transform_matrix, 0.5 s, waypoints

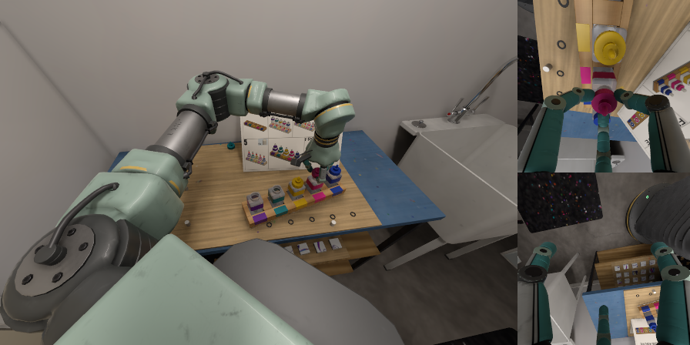R 334 -421 278, 0 0 -100, 0 100 0, 142, tips 0 -82 147, 71 41 147, -71 41 147. L 525 84 141, 20 -5 -98, 4 100 -4, 32, tips 0 25 146, 20 -11 146, -20 -12 145. Base. Head 32 47. Camera 92 41 558, 57 37 -73, 54 -84 0
right matrix: -1.000 0.002 -0.001 0.334 0.002 1.000 0.002 -0.421 0.001 0.002 -1.000 0.278; gripper: 0.142; thumb: 0.000 -0.082 0.147; index: 0.071 0.041 0.147; middle: -0.071 0.041 0.147
left matrix: -0.978 0.045 0.202 0.525 0.035 0.998 -0.052 0.084 -0.204 -0.044 -0.978 0.141; gripper: 0.032; thumb: 0.000 0.025 0.146; index: 0.020 -0.011 0.146; middle: -0.020 -0.012 0.145
base: 0.000 0.000 0.000
head: 0.565 0.820

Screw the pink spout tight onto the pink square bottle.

left matrix: -0.980 0.044 0.194 0.527 0.034 0.998 -0.056 0.085 -0.196 -0.048 -0.979 0.132; gripper: 0.017; thumb: 0.000 0.014 0.141; index: 0.006 -0.003 0.139; middle: -0.006 -0.004 0.139
